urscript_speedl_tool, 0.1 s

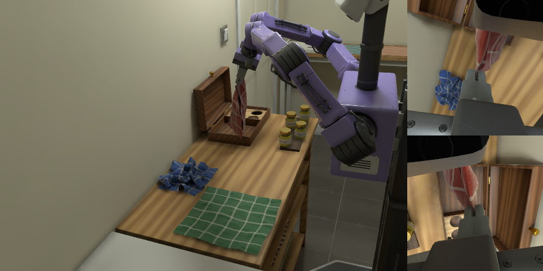R 134 517 1611, -35 94 2, -92 -34 21, 3. L 108 520 1508, -29 93 24, 92 34 -21, 3. Base. Camera 1642, -3 45 89, 100 7 0

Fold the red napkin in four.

speedl(in_tool([0.000, 0.000, 0.000, 0.00, 0.00, 0.00]), a=5) # right
rq_move(255) # right
speedl(in_tool([0.000, 0.000, 0.000, 0.00, 0.00, 0.00]), a=5) # left
rq_move(244) # left
set_base([0.000, 0.000, 0.00])
